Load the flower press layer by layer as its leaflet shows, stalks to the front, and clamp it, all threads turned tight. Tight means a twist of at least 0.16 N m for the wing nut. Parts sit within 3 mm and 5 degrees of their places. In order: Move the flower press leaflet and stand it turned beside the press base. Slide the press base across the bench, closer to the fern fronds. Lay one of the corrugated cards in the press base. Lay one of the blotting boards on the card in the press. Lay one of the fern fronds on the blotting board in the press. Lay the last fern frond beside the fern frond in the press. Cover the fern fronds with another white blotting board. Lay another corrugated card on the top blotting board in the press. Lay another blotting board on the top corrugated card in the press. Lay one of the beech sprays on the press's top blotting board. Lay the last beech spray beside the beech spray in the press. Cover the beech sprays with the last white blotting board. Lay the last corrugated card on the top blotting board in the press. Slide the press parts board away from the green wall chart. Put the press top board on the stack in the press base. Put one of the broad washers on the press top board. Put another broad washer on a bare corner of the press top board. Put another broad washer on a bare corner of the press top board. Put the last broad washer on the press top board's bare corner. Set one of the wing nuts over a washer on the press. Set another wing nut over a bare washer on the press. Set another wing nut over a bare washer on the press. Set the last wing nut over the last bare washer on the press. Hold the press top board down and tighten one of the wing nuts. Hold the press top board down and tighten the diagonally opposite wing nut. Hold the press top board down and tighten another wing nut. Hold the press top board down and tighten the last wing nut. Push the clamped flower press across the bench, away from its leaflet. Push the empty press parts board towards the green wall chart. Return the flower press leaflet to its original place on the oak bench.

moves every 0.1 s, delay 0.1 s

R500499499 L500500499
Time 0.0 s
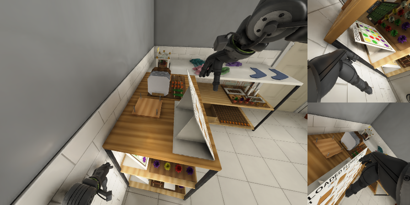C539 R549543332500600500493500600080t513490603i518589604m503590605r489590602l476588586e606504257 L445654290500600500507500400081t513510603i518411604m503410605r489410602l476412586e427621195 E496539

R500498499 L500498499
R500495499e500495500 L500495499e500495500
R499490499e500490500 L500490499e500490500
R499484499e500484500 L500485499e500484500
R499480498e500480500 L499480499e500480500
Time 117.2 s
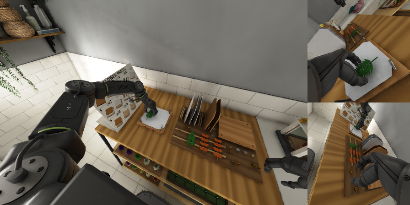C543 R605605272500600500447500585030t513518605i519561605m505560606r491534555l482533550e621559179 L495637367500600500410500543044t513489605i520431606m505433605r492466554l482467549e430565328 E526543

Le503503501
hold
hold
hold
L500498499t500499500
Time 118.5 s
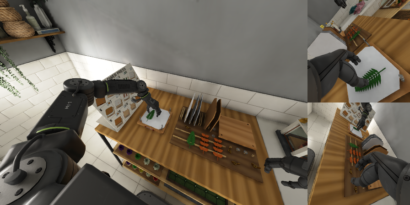C543 R605605272500600500447500585030t513518605i519561605m505560606r491534555l482533550e621559179 L504631361500600500409499543054t512494605i520427606m505427605r492466554l482467550e431561329 E526543

L559497455r500500501e526494508
L562500452500500499500e534495509
L563501451e542494509
L563503452e546496507
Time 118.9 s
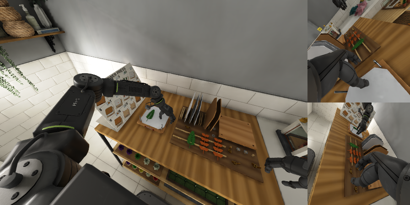C543 R605605272500600500447500585030t513518605i519561605m505560606r491534555l482533550e621559179 L526630344499600500409499542056t512495605i520427606m505426605r492466555l482467550e442558332 E526543

L562505452e553497505
L559506454e555497502
L554505457
L542504466
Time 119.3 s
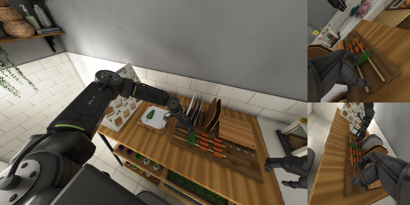C543 R605604272500600500447500585030t513518605i519561605m505560606r491534555l482533550e621559179 L548632328499600500410499543056t512495605i520427606m505426605r492466555l482467550e461556333 E526543

L529503476
L515502487
hold
hold
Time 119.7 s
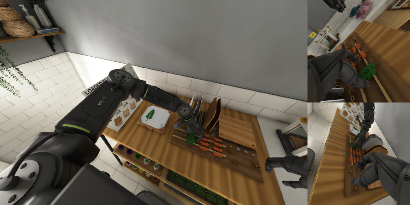C543 R605604272500600500447500585030t513518605i519561605m505560606r491534555l482533550e621559179 L555633322500600500409500542056t512495605i520427606m505426605r492466555l482467550e469556332 E526543

L499499500
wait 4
L498499500
hold
hold
hold
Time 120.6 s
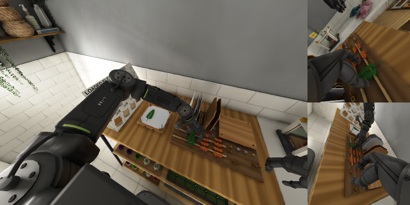C543 R605604272500600500447500585030t513518605i519561605m505560606r491534555l482533550e621559179 L556633322500600500409500542056t512495605i520427606m505426605r492466555l482467550e469556332 E526543

L499504501
L499509501
L499514502
L499515502
L499514501
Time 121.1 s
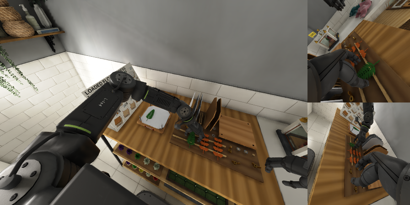C543 R605604272500600500447500585030t513518605i519561605m505560606r491534555l482533550e621559179 L556636323500600500409500542056t512495605i520427606m505426605r492466555l482467550e469560332 E526543

L499510500500499500500
Le504502499
L499502499500500500500
hold
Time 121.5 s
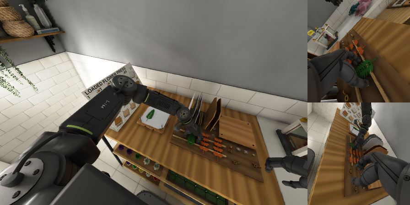C543 R605605272500600500447500585030t513518605i519561605m505560606r491534555l482533550e621558179 L556640323500600500409500542056t512495605i520427606m505426605r492466555l482467550e470562332 E526543

hold
L499499500
Lt500498500i500502500m500503500
Lt500495500i500504500m500505500
Lm500505500
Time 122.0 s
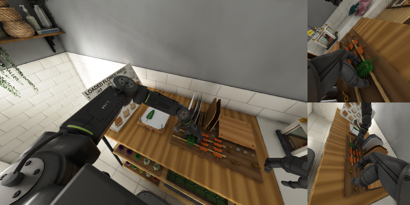C543 R605605272500600500447500585030t513518605i519561605m505560606r491534555l482533550e621559179 L556641323500600500409500542052t513493605i520428606m505429605r492466555l482467550e470562332 E526543

Lt500496500i500504500m500505500
Lt500496500i500504500m500504500
Lt500499500i500501500m500501500
Lt500499500r500500499l501500499
Lm500500499
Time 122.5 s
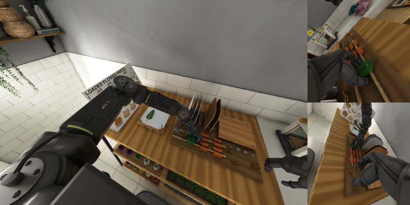C543 R605605272500600500447500585030t513518605i519561605m505560606r491534555l482533550e621559179 L556641323500600500409500542045t513490605i520431606m505433605r492466555l482467549e470562332 E526543

Li500501500m500501500
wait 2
L499496499t500498500
L498492499
L498481500
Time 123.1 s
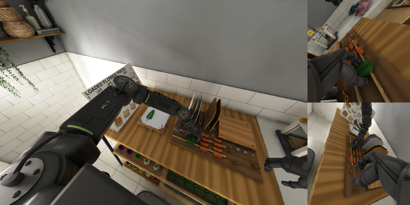C543 R605605272500600500447500585030t513518605i519561605m505560606r491534555l482533550e621559179 L556640323500600500409500542044t513489605i520432606m505433605r492466554l482467549e470561332 E526543

L497469501
Re501499502 L496453502e490470502
L494439504e487462501
L492428505e483460500
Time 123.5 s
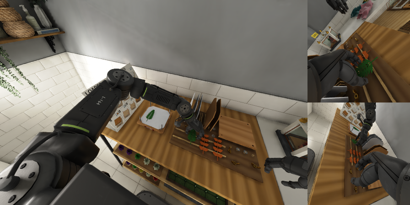C543 R605605272500600500447500585030t513518605i519561605m505560606r491534555l482533550e621559179 L555625324500600500409500542044t513489605i520432606m505433605r492466554l482467549e466551333 E526543

L491422506e481462498
L488421508e480464496
L484426511e479469495
L476437518e473477495
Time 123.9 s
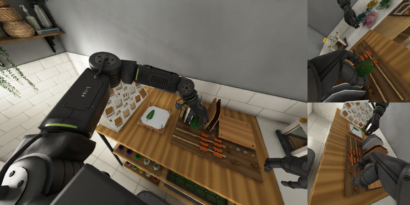C543 R605605272500600500447500585030t513518605i519561605m505560606r491534555l482533550e621559179 L551598327500600501409500542044t513489605i520432606m505433605r492466554l482467549e459538332 E526543

L467451525e471488497
L455469535e464499498
L445484543e460507498
L441498547e461512497
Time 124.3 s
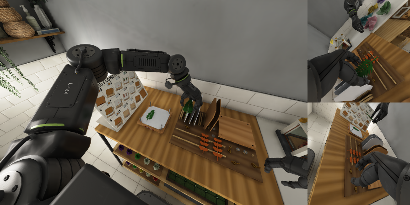C543 R605605272500600500447500585030t513518605i519561605m505560606r491534555l482533550e621559179 L537585339500600500409500542044t513489605i520432606m505433605r492466554l482467549e446536330 E526543

L442509546e466515497
L450524540e474519498
L460539532500501501500e483523500
L471557523e491529502
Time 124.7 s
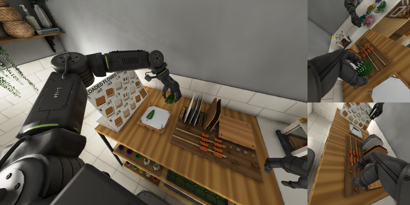C543 R605605272500600500447500585030t513518605i519561605m505560606r491534555l482533550e621559179 L519592353501600500409501542044t513489605i520432606m505433605r492466554l482467549e435542329 E526543

L480568515e497532503
L486569509e501530503
L490562507
L492547504
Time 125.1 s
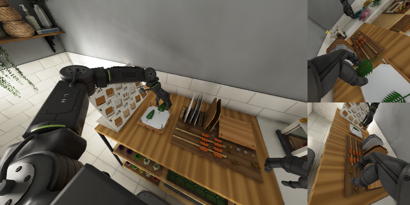C543 R605605272500600500447500585030t513518605i519561605m505560606r491534555l482533550e621559179 L514616358500600499410500543044t513489605i520432606m505433605r492466554l482467549e435553330 E526543

L495532502
L497517501
hold
hold
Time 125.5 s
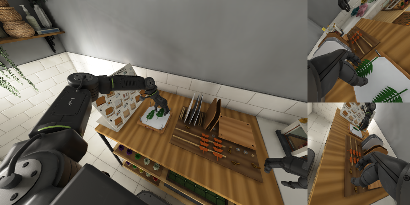C543 R605605272500600500447500585030t513518605i519561605m505560606r491534555l482533550e621559179 L512624359500600500410500543044t513489605i520432606m505433605r492466554l482467549e435558330 E526543

hold
L499499499
hold
L499503499
L499508499
L499516499500499500500
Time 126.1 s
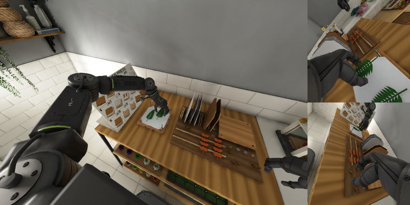C543 R605605272500600500447500585030t513518605i519561605m505560606r491534555l482533550e621559179 L512626359500600500410500543044t513489605i520432606m505433605r492466554l482467549e435558331 E526543

L499523499
L499526499
L500524499e506511500
L500518500e507507501
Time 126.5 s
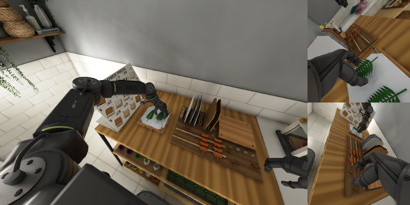C543 R605605272500600500447500585030t513518605i519561605m505560606r491534555l482533550e621559179 L512634359500600500409500542044t513489605i520432606m505433605r492466554l482467549e437563331 E526543

L500512499
L499507499
hold
hold
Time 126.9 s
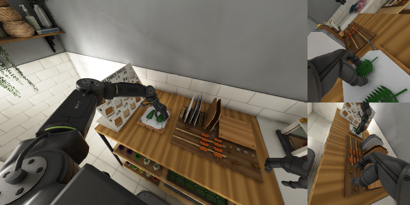C543 R605605272500600500447500585030t513518605i519561605m505560606r491534555l482533550e621559179 L512637359500600500409500542044t513489605i520432606m505433605r492466554l482467549e438564331 E526543

hold
L499498500t500499500
L499496500
L499491499t500501500i500499500m500499500
L499487499t500502500i500498500m500498500
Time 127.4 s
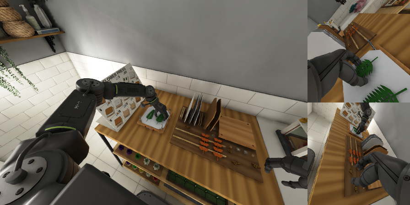C543 R605605272500600500447500585030t513518605i519561605m505560606r491534555l482533550e621559179 L512636359500600500409500542045t513490605i520432606m505433605r492466554l482467549e438563331 E526543

L499483499t500503500i500497500m500497500
L500481499t500504500i500496500m500495500
L500485499t500504500m500495500r500500501l500500501
hold
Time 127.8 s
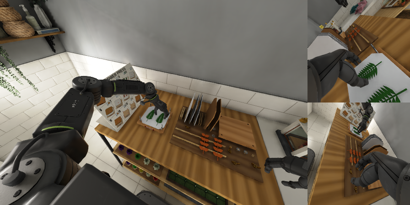C543 R605605272500600500447500585030t513518605i519561605m505560606r491534555l482533550e621559179 L513630359500600500409500542053t512493605i520428606m505428605r492466555l482467549e436561331 E526543

Li500499500
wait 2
Lt500501500i499499500
Lt500504500i498495500m499510497
Lt500509500i496489500m499529483
Lt500513499i495488499m499534468
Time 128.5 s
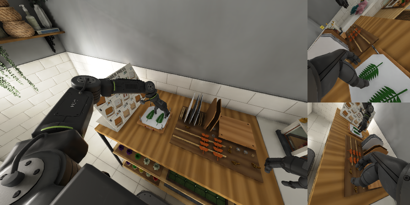C543 R605605272500600500447500585030t513518605i519561605m505560606r491534555l482533550e621559179 L512630359500600500409500542056t512497605i519424606m505432604r492466555l482467550e436560331 E526543

Lt500512499i495490498m500525465
Li498495498m500509477
Li498497499m501502488
Lm501500494
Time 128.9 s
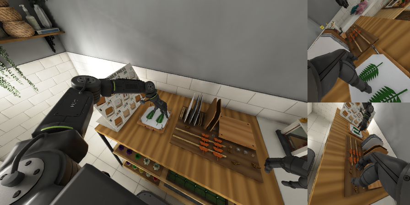C543 R605605272500600500447500585030t513518605i519561605m505560606r491534555l482533550e621559179 L512630359500600500409500542059t512510603i514412604m505463567r492466555l482467550e436560331 E526543

hold
hold
L491502503t500497501i500501500
L482504508t501491499i500507501
